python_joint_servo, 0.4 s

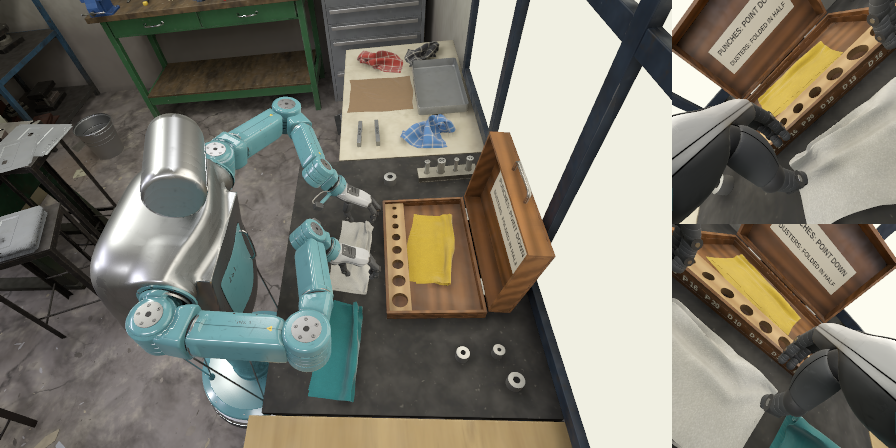R joints 96 9 -97 111 -136 95 -76, 472 32 67, 4 0 -100, 100 -2 4, 51, tips 16 15 124, 21 80 125, 4 82 125. L joints 86 64 -86 134 40 -75 75, 478 229 67, 3 0 -100, -100 2 -3, 49, tips 15 -14 124, 21 -78 125, 4 -80 125. Torso joints 222. Base. Camera 553 -555 1005, -13 63 -77, 99 5 -12
right.servo_j([1.680, 0.151, -1.689, 1.931, -2.367, 1.650, -1.325])
right.gripper.move(0.051)
right.move_thumb(0.016, 0.015, 0.124)
right.move_index(0.021, 0.080, 0.125)
right.move_middle(0.004, 0.082, 0.125)
left.servo_j([1.501, 1.110, -1.505, 2.336, 0.705, -1.312, 1.313])
left.gripper.move(0.049)
left.move_thumb(0.015, -0.014, 0.124)
left.move_index(0.021, -0.078, 0.125)
left.move_middle(0.004, -0.080, 0.125)
torso.move(0.222)
base.move(0.000, 0.000, 0.000)

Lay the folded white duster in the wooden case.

right.servo_j([1.641, 0.112, -1.715, 1.904, -2.392, 1.697, -1.238])
right.gripper.move(0.054)
right.move_thumb(0.015, 0.012, 0.124)
right.move_index(0.021, 0.081, 0.125)
right.move_middle(0.004, 0.081, 0.125)
left.servo_j([1.462, 1.124, -1.525, 2.282, 0.679, -1.191, 1.222])
left.gripper.move(0.039)
left.move_thumb(0.015, -0.020, 0.124)
left.move_index(0.021, -0.074, 0.125)
left.move_middle(0.004, -0.076, 0.125)
